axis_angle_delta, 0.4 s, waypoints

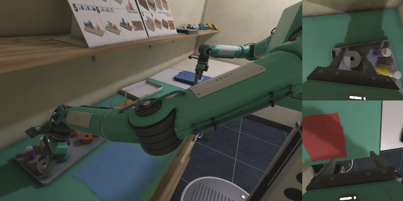R 446 -366 163, 0 0 -100, 0 -100 0, 110. L 725 560 21, 17 47 -87, 94 -35 0, 63. Base. Camera 237 743 546, 39 -79 -48, -86 -49 10

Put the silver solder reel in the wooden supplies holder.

right position: 0.0 0.0 0.0
left position: 0.0 0.0 0.0; rotation: 0.08 0.49 -0.87 0.1; gripper: 2.3
base: 0.0 0.0 0.0
